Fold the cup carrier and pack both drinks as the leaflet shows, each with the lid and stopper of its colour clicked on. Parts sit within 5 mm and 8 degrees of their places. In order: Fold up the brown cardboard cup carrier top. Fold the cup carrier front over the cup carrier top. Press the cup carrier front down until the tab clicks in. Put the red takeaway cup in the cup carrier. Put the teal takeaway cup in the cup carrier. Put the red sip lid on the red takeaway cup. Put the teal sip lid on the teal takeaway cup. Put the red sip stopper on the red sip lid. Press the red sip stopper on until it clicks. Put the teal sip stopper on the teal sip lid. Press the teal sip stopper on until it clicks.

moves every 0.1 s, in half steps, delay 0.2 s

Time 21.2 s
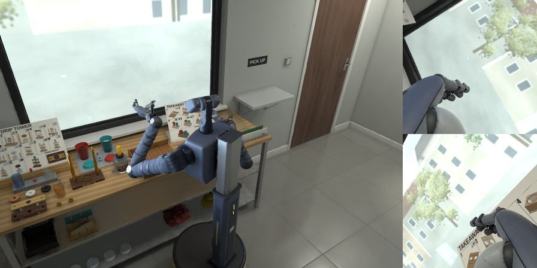C531 R508741732403483486492467594096t515488623i521606624m504606625r487607622l472604602e580794649 L411688670505483598600500495096t515512623i521394624m504394625r487393622l472396602e403762586

hold
R500494500
R500486500
R499474498
R499462498
R500460500
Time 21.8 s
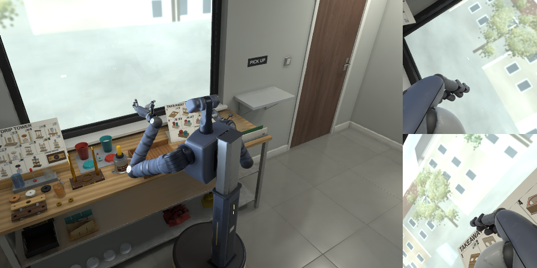C531 R508739732402483486492467594096t515488623i521606624m504606625r487607622l472604602e581793650 L411688670505483598600500495096t515512623i521394624m504394625r487393622l472396602e403762586

R500468500
R500480500
hold
hold
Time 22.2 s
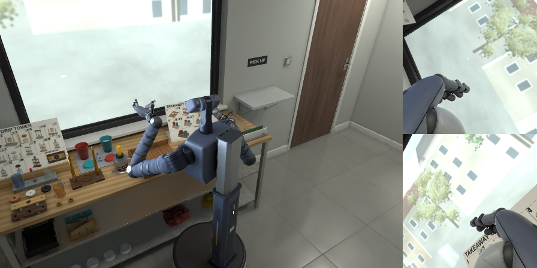C531 R508731732402483485492467594096t515488623i521606624m504606625r487607622l472604602e585790654 L411688670505483598600500495096t515512623i521394624m504394625r487393622l472396602e403762586

hold
R500494500 L500494500
R500482500e502482499 L500482500e500482500
R499468498e501464497 L500466500e499466498
R501454497e502454499 L501454497e500456500
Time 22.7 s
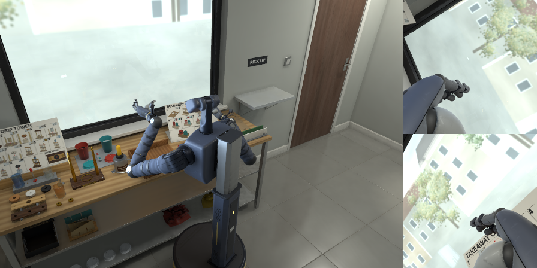C531 R508730732403483486492467594096t515488623i521606624m504606625r487607622l472604602e586789655 L411688670505483598600500495096t515512623i521394624m504394625r487393622l472396602e403762587

R501446497e507452506 L501446497e498450507
R500452500e504456505 L500452500e500454504
R501460502e501460502 L498460501e500460500
R500462500e498462501 L498462501e499462498
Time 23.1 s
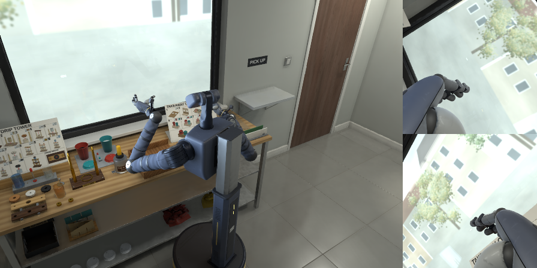C531 R508721732403483485492467594096t515488623i521606624m504606625r487607622l472604602e587780656 L411678669505483598600500495096t515512623i521394624m504394625r487393622l472396602e403752587

R499460498e500462500 L499462498e500462500
R499462498e499462498 L499464498e501464497
R500472500e493466494 L500472500e502468493
R500486500e491480493 L500486500e503482490
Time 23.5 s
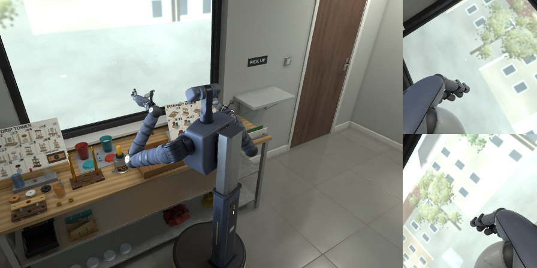C531 R508712732403483486492467594096t515488623i521606624m504606625r487607622l472604602e587771656 L411670670505483598600500495096t515512623i521394624m504394625r487393622l472396602e403744587

hold
hold
hold
hold
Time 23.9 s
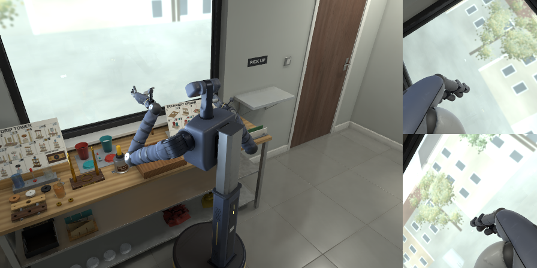C531 R508708732403483486492467594096t515488623i521606624m504606625r487607622l472604602e586766655 L411666669505483598600500495096t515512623i521394624m504394625r487393622l472396602e403740586

hold
R500500500 B500500504
B500500510
B500500519
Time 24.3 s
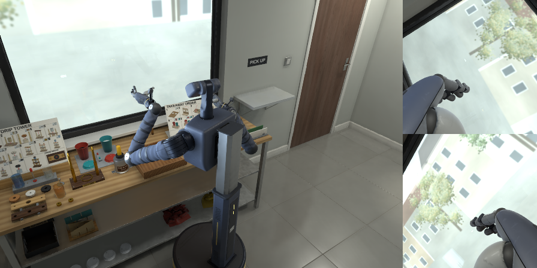C531 R508708732403483486492467594096t515488623i521606624m504606625r487607622l472604602e586766655 L411666669505483598600500495096t515512623i521394624m504394625r487393622l472396602e403740586

B500500528
R497498499 B500500536
L499498496 B500500543
B500500549
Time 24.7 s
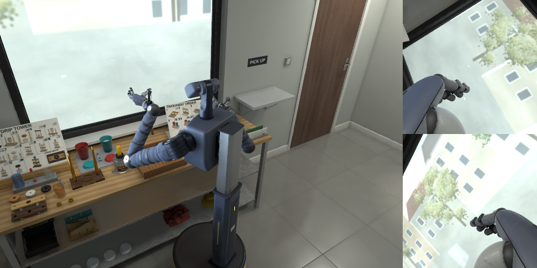C531 R498708731404483479486467593096t515488623i521606624m504606625r487607622l472604602e582766658 L406666662498483598600500502096t515512623i521394624m504394625r487393622l472396602e403740580

L499500498 B500500555
R497500499 L499500498 B500500561
B500500567
B500500572
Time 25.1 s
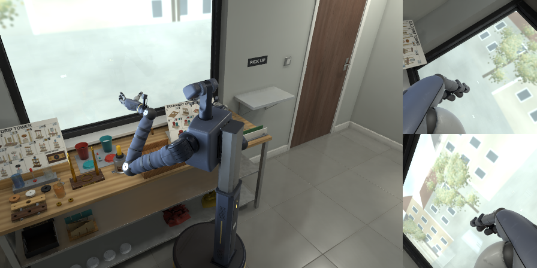C531 R476708727408483464471467590096t515488623i521606624m504606625r487607622l472604602e571766667 L395666644483483597599500517096t515512623i521394624m504394625r487393622l472396602e405739564

R499498498 B500500575
B500500578
L501500497 B500500580
B500500582
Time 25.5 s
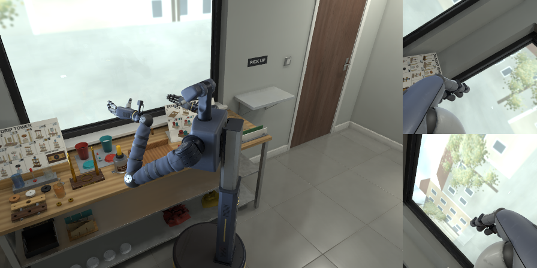C531 R446708714418483445452467581096t515488623i521606624m504606625r487607622l472604602e553766677 L386666616462483591592500538096t515512623i521394624m504394625r487393622l472396602e413740540

B500500583
B500500583
B500500582
B500500580
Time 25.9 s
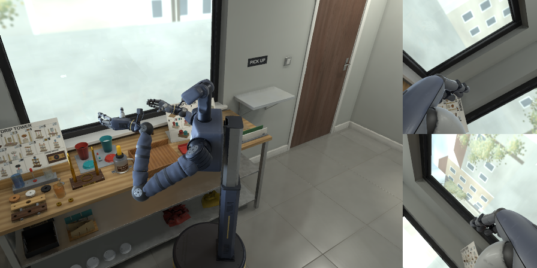C531 R417708692434483427434467567096t515488623i521606624m504606625r487607622l472604602e530766683 L383666582441483579580500560096t515512623i521394624m504394625r487393622l472396602e428740516

B500500577
B500500573
B500500569
B500500564
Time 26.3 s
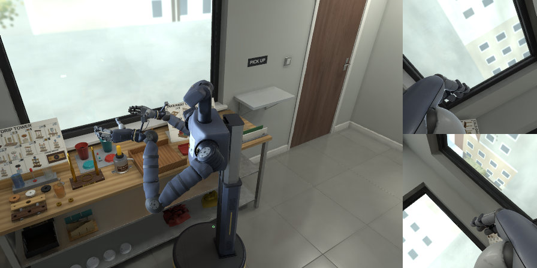C531 R395708665454483413420467549096t515488623i521606624m504606625r487607622l472604602e506766683 L388666550424483562563500577096t515512623i521394624m504394625r487393622l472396602e448740496

B500500558
R503500501 B500500552
L499498503 B500500546
R501500502 B500500539
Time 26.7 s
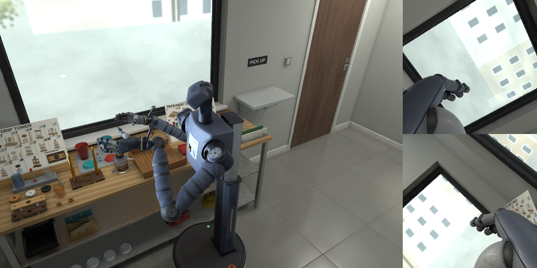C531 R382708641471483406412467533096t515488623i521606624m504606625r487607622l472604602e488766679 L397666526413483547548500588096t515512623i521394624m504394625r487393622l472396602e467740484

B500500531
B500500523
R501500502 B500500514
R501500504 L499500503 B500500506
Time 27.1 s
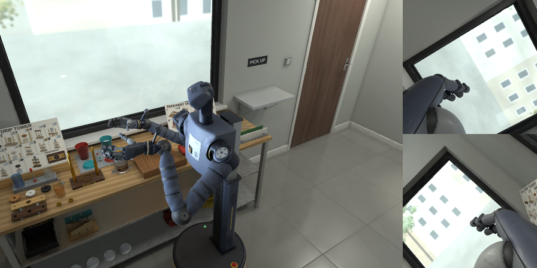C531 R377708625481483403409467523096t515488623i521606624m504606625r487607622l472604602e477766674 L405666513409483537538500593096t515512623i521394624m504394625r487393622l472396602e480739479

B498500501
B492500500
B485500500
B479500500
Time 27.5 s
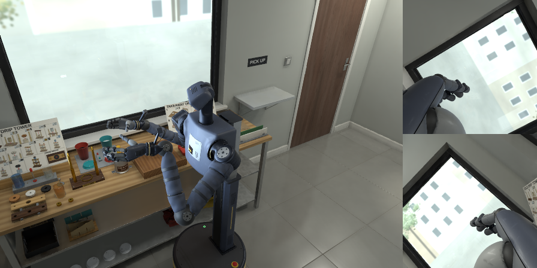C531 R377708623483483403408467522096t515488623i521606624m504606625r487607622l472604602e475766673 L406666512408483535536500593096t515512623i521394624m504394625r487393622l472396602e483739478

B473500500
B467500500
B461500500
B455500500
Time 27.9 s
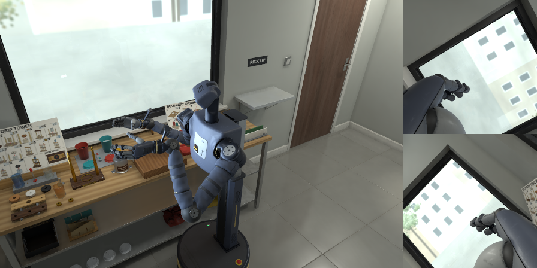C531 R386708629483483403408467522096t515488623i521606624m504606625r487607622l472604602e482766678 L415666517408483535536500593096t515512623i521394624m504394625r487393622l472396602e490740483

B450500500
B446500501
B442500501
B438500501
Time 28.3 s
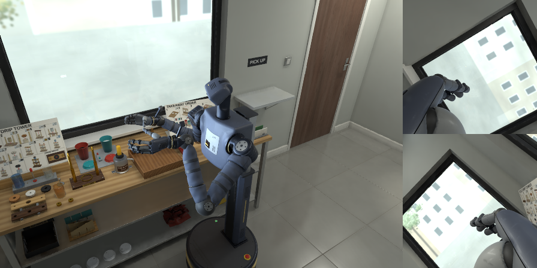C531 R403708639483483403408467522096t515488623i521606624m504606625r487607622l472604602e498766688 L432666528408483535536500593096t515512623i521394624m504394625r487393622l472396602e506740493

B434500500
B432500501
B430500501
B428500501
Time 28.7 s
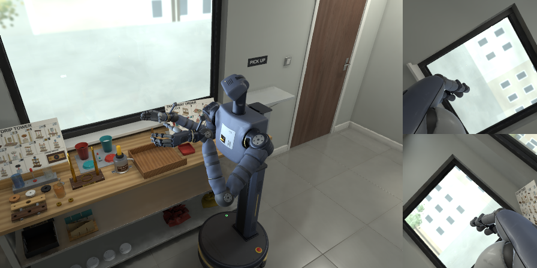C531 R426708654483483403408467521096t515488623i521606624m504606625r487607622l472604602e521766702 L455666542408483535536500593096t515512623i521394624m504394625r487393622l472396602e529740507

B427500500
B428500501
B428500501
B428500501
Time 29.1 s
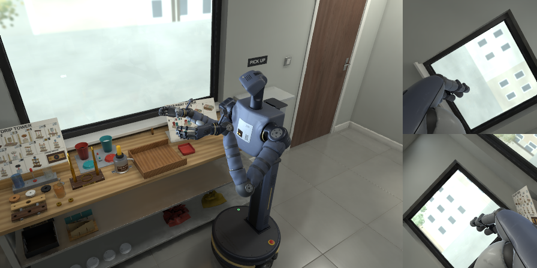C531 R453708670484483403408467521096t515488623i521606624m504606625r487607622l472604602e547766719 L483666559408483535535500594096t515512623i521394624m504394625r487393622l472396602e556740524

B430500500
B432500500
B435500501
B438500501
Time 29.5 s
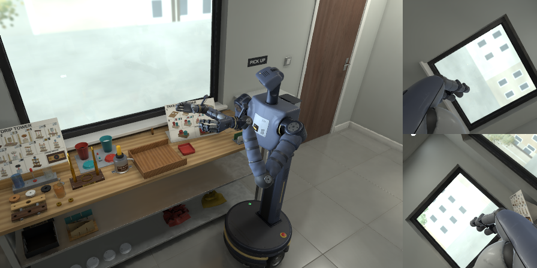C531 R479708687484483403408467521096t515488623i521606624m504606625r487607622l472604602e574766735 L509666575408483535535500594096t515512623i521394624m504394625r487393622l472396602e583740540

B441500501
B445500500
B451500500
B456500500
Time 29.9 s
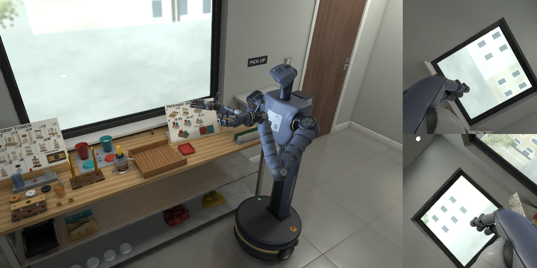C531 R502708701484483403408467521096t515488623i521606624m504606625r487607622l472604602e597766750 L532666589408483534535500594096t515512623i521394624m504394625r487393622l472396602e606740555

B461500501
B467500501
B473500500
B479500500
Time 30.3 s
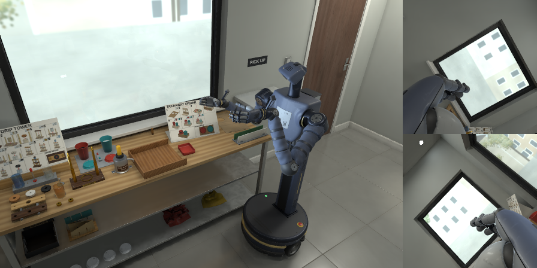C531 R518708711484483403408467521096t515488623i521606624m504606625r487607622l472604602e613766760 L548666599408483534535500594096t515512623i521394624m504394625r487393622l472396602e623740565

B485500500
B492500500
B498500499
B500500496
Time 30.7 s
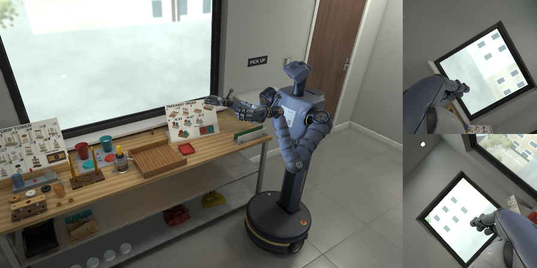C531 R525708715484483403408467521096t515488623i521606624m504606625r487607622l472604602e621766766 L555666604408483534535500594096t515512623i521394624m504394625r487393622l472396602e631740571

B500500491
B500500487
B500500485
B500500486
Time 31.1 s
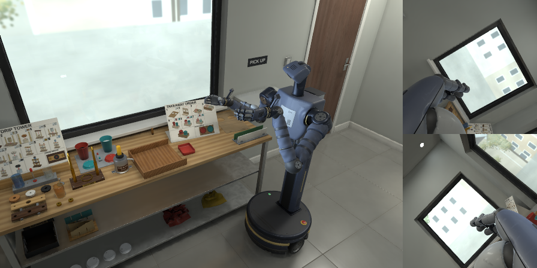C531 R525708717483483403408467522096t515488623i521606624m504606625r487607622l472604602e623766766 L553666605408483536536500593096t515512623i521394624m504394625r487393622l472396602e631740571

B500500489
B500500494
hold
hold
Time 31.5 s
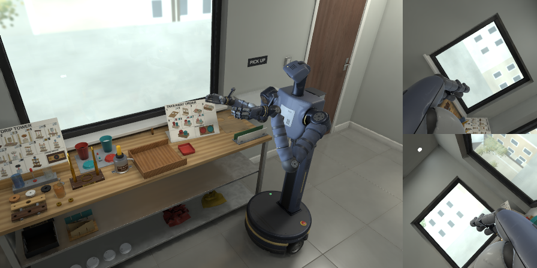C531 R527708723479483404409467526096t515488623i521606624m504606625r487607622l472604602e626766768 L551666610410483539540500592096t515512623i521394624m504394625r487393622l472396602e626740573

hold
hold
hold
hold
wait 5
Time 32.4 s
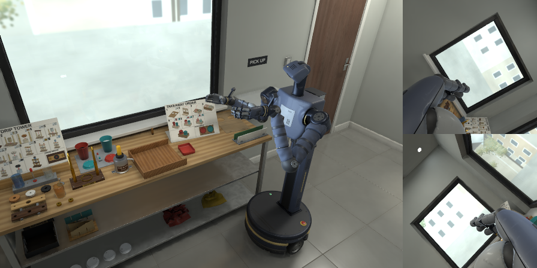C531 R527708723479483404409467526096t515488623i521606624m504606625r487607622l472604602e627766768 L551666610410483539540500592096t515512623i521394624m504394625r487393622l472396602e626740573

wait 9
B509500500
B523500500
B536500500
B541500500
B536500500
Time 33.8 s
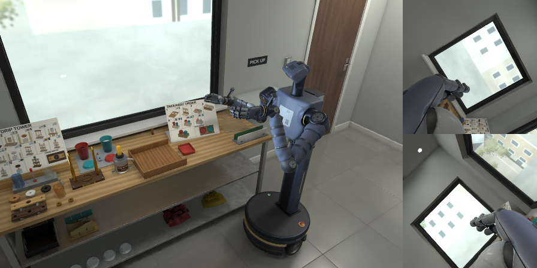C531 R523708720479483404409466526096t515488623i521606624m504606625r487607622l472604602e623766766 L547665607410482539540500592096t515512623i521394624m504394625r487393622l472396602e622739571

B522500500
B507500498
B500500492
B499500483
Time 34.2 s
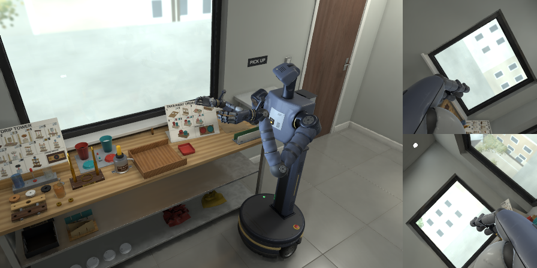C531 R508709712479484404409467525096t515488623i521606624m504606625r487607622l472604602e610766759 L532667599410483539540499592096t515512623i521394624m504394625r487393622l472396602e609740564

B500500473
R491504499 B500500464
L494502502 B500500455
B500500448
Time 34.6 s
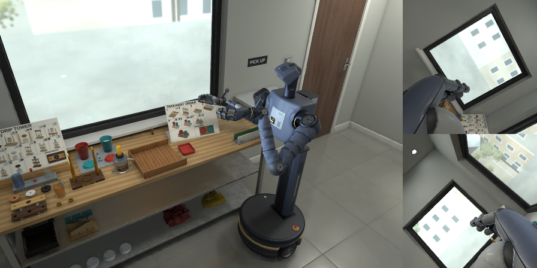C531 R513708721473483405411467531096t515488623i521606624m504606625r487607622l472604602e614766761 L530666607412483545545500589096t515512623i521394624m504394625r487393622l472396602e605740566

B500500441
B500500436
B500500430
R500500500 L498500501 B500500426
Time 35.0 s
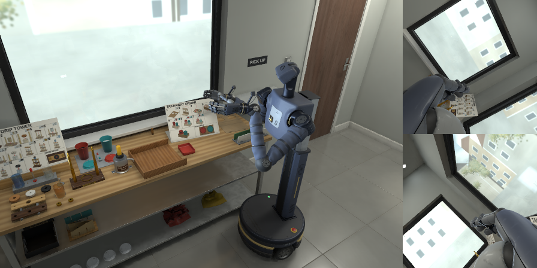C531 R524708744458483411417467545096t515488623i521606624m504606625r487607622l472604602e629766765 L522666628421483559559500580096t515512623i521394624m504394625r487393622l472396602e589740574

B500500423
B500500421
B500500419
B500500418
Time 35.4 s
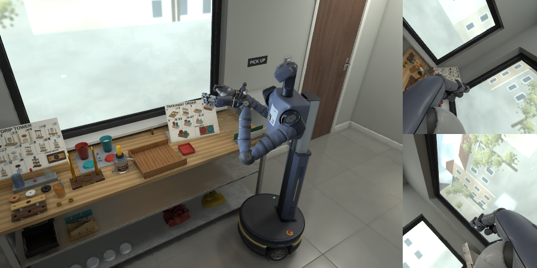C531 R543708770439483423430467563096t515488623i521606624m504606625r487607622l472604602e650766767 L515666658436483575576500565096t515512623i521394624m504394625r487393622l472396602e569739590

R500500500 B500500419
L500500500 B500500422
B500500425
B500500429
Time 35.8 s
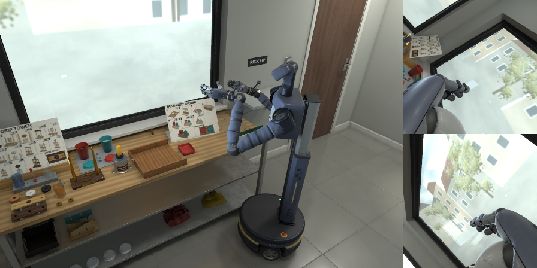C531 R570708793422483440447467578096t515488623i521606624m504606625r487607622l472604602e673766764 L516666692456483588590500544096t515512623i521394624m504394625r487393622l472396602e551739612

B500500434
B500500440
R499500498 B500500446
L499500498 B500500454
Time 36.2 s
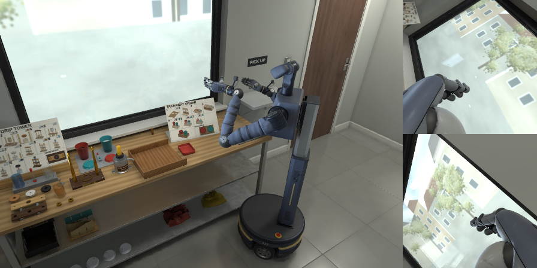C531 R598708807411483458465467587096t515488623i521606624m504606625r487607622l472604602e693766757 L523666719476483595597500525096t515512623i521394624m504394625r487393622l472396602e541740635

R497500499 L499500496 B500500462
B500500471
R497498497 B500500480
B500500489
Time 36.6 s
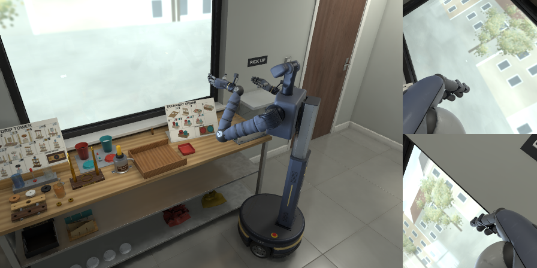C531 R616708813406483470477467591096t515488623i521606624m504606625r487607622l472604602e705767749 L531666735489483598599500512096t515512623i521394624m504394625r487393622l472396602e537740650

R497500499 L499500496
hold
hold
hold
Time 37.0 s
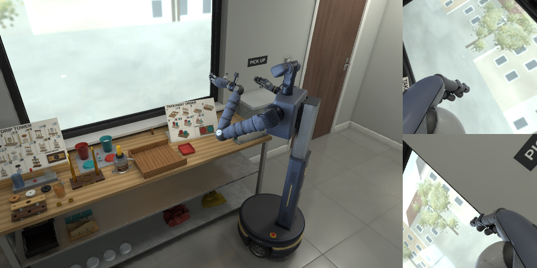C531 R620708813405483473479467592096t515488623i521606624m504606625r487607622l472604602e708767747 L532666738491483598600500509096t515512623i521394624m504394625r487393622l472396602e536740655

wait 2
Lt514491502i501494498m500497500
Lt545465498i502482491m500486497r499494498l499499499
Lt559434481i504473484m500477494r498484493l497496498
Lt542414461i505470477m500465485r496469483l493489492
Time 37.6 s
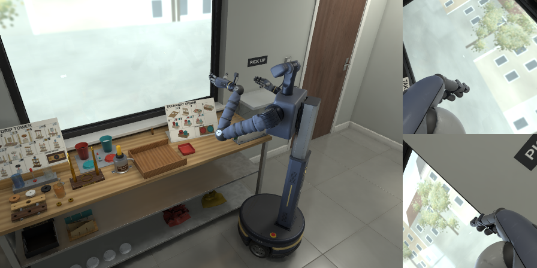C531 R620708813405483472479467592096t515488623i521606624m504606625r487607622l472604602e708767747 L532666738491483598600500509096t518511624i521393624m504393625r487393622l472396602e536740655

Lt502417453i503480483m500471484r497475485l489481483
Lt481445467i502489489m500479484r497480484l492487488
Lt481475486i501495495m501491492
Lt490495500i501500500m501503503r499496495
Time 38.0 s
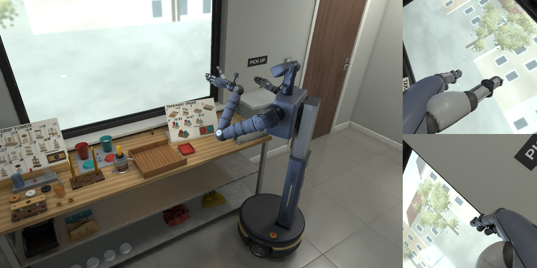C531 R620708813405483472479467592096t515488623i521606624m504606625r487607622l472604602e708767747 L532666738491483598600500509048t579423589i526363605m504357612r484365607l465386595e536740655

Lt494506509i501511509m500548523r501522515l499505504
Lt489513515i502521516m500597505r504575518l505540516
Lt480518516i502526517m501600457r507602481l514575496
Lt476514511m502561438r506578445l516573462
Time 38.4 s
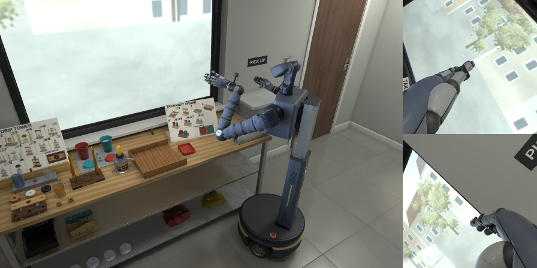C531 R620708813405483472479467592096t515488623i521606624m504606625r487607622l472604602e708767747 L532666738491483598600500509023t559400578i527363604m504362615r483361603l461382592e536740655

Lt480507504m501516455l519537451
Lt489505500i500504502r501504474l506505467
Lt492505498m500499496r500500495l500500489
Lt496506496r500499495l500499495
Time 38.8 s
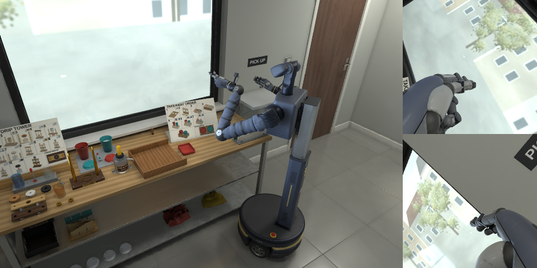C531 R620708813405483472479467592096t515488623i521606624m504606625r487607622l472604602e708767747 L532666738491483598600500509000t542415596i529388620m506461568r490463567l479464568e536740655

Ri499500500m500495500r500499500 Li500501500
Ri497500500m500471496r500482501l500495503 Lt499504499r500500498
Ri495500500m501446477r501452490l503467506 Lt499503500r500500499
Ri495500500m502447460r502437461l507440489
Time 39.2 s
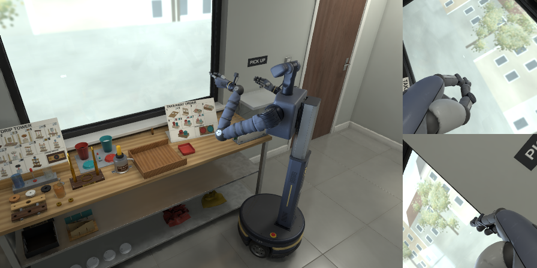C531 R620708813405483472479467592096t515488623i521606624m504605625r487606622l472604602e708767747 L532666738491483598600500509000t533419594i529390621m506460564r490462559l478463555e536740655

Rm502468455r502456449l507442460
Rr501482461l502470454
Rr501498480l500494469
Rl501502489
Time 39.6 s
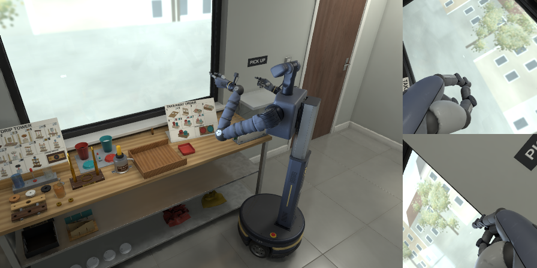C531 R620708813405483472479467592072t515488623i515605624m506545587r489542587l478544592e708767747 L532666738491483598600500509000t533422594i529390621m506460564r490463559l478462554e536740655

Rm500500499r500500495l501501496
Rr500500498l501500498
hold
hold
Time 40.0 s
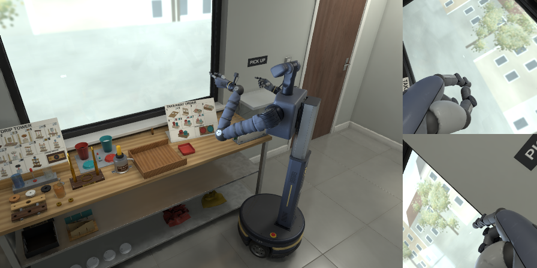C531 R620708813405483473479467592072t515488623i515605624m506544575r490540567l479539560e708767747 L532666738491483598600500509000t533422594i529390621m506460564r490463559l478462554e536740655

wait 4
R496504501504498499500 L503490501496500501500
R493510503507496495500t500504501i500491502 L507476506493502503500
R485520506510494492500t500512501i500483499 L510462515487504505500
R479528508515492488500t500511501i500484497 L515450522479504508500
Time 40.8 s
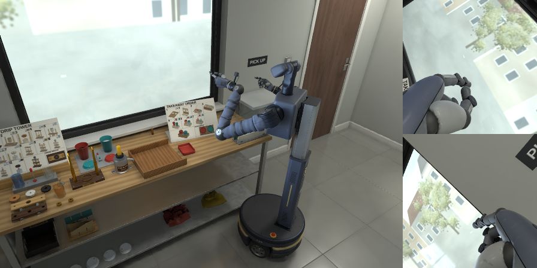C531 R619709813406484471478465591071t515488623i515605624m506544575r490540566l479539559e707767748 L533664738492484598600501509000t533422594i529390621m506460564r490463559l478462554e536739655

R473534512522490485500t500511499i500488490 L525444533474506512500e473402531
R468540512525486482500t500510494i501490485 L536446544471508513500e472382523
R464546513527484481500t500512487i500496492 L541464553467510515500e482390520
R464548513529486481500t500511485i500497493 L547486557465512515500e490398512
